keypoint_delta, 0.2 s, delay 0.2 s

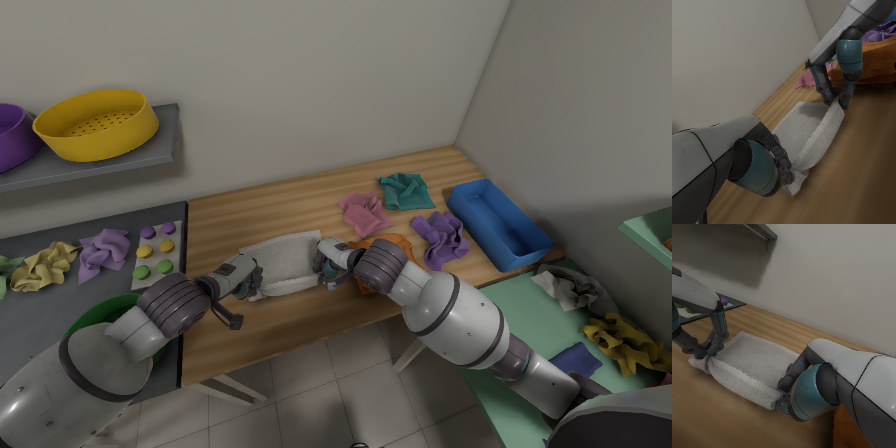R -38 646 343, -29 95 -6, -36 -6 93, 0, tips 22 50 154, 32 66 155, 4 59 154. L -223 641 298, 1 100 8, -22 8 -97, 0, tips 25 -57 152, 30 -75 153, 8 -66 156. Base. Head -7 51. Camera 695, 0 78 63, 100 0 0

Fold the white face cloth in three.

R482498557526495453522504461t504537483i496475488m503490495 L496491559493497460490503461t501471485i499517493m499515492 B500500500
